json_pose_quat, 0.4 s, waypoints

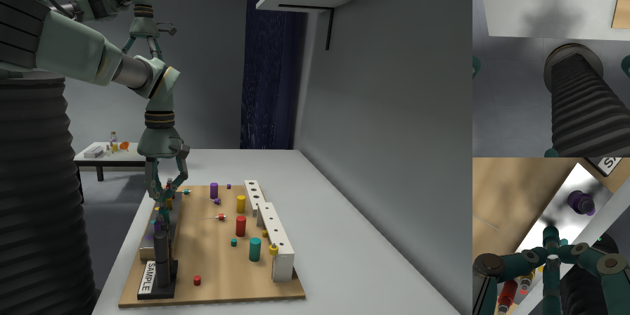R 303 -467 111, -3 -4 -100, -90 44 1, 9, tips 0 -12 145, 13 8 146, -9 6 145. L 452 -25 360, 0 0 -100, 0 -100 0, 142, tips 0 82 147, 71 -41 147, -71 -41 147. Base. Camera 76 -1011 400, 58 74 -33, 79 -61 4
{"right": {"position": [0.303, -0.467, 0.111], "rotation": [0.023, 0.531, -0.847, 0.011], "gripper": 0.009, "thumb": [0.000, -0.012, 0.145], "index": [0.013, 0.008, 0.146], "middle": [-0.009, 0.006, 0.145]}, "left": {"position": [0.452, -0.025, 0.360], "rotation": [0.001, -1.000, -0.001, 0.001], "gripper": 0.142, "thumb": [0.000, 0.082, 0.147], "index": [0.071, -0.041, 0.147], "middle": [-0.071, -0.041, 0.147]}, "base": [0.000, 0.000, 0.000]}

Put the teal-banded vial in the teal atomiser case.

{"right": {"position": [0.303, -0.467, 0.098], "gripper": 0.000, "thumb": [0.001, -0.006, 0.142], "index": [-0.006, -0.002, 0.134], "middle": [0.003, 0.005, 0.139]}, "left": {"rotation": [0.000, -1.000, -0.001, 0.001]}}
